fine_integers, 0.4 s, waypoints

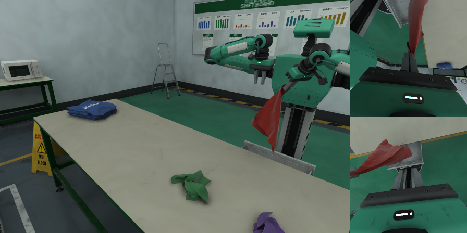R 453 -122 1228, -7 4 -100, -3 -100 -4, 27. L 486 28 1226, -29 -52 -80, 88 -48 -1, 2. Base. Camera 1563 297 1459, -67 -64 -37, -69 72 0
45309,-12187,122847,-31029,409,1077,2733,48586,2807,122590,23393,13925,-7778,190,0,0,0

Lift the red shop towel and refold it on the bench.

46702,-16649,124245,-29649,3295,3440,3033,47805,3460,125764,24857,15178,-4856,30,-4,-1,3
